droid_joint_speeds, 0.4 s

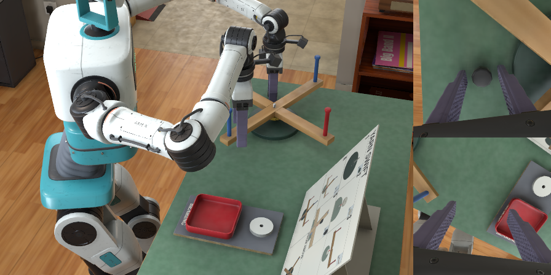R joints 107 50 -83 112 -72 104 -112, 395 -212 191, 0 0 -100, -6 -100 0, 85. L joints 96 26 -105 73 -81 79 36, 560 167 19, 0 0 -100, -15 -99 0, 51. Torso joints 338. Base. Camera 196 -1440 1183, 7 77 -63, 99 -12 -3

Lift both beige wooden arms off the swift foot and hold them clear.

[0.00, 0.00, 0.00, 0.00, 0.00, 0.00, 0.00, 0.33, 0.02, 0.00, 0.01, 0.00, 0.01, 0.02, 0.01, 0.57, 0.000, 0.000, 0.000, 0.000]
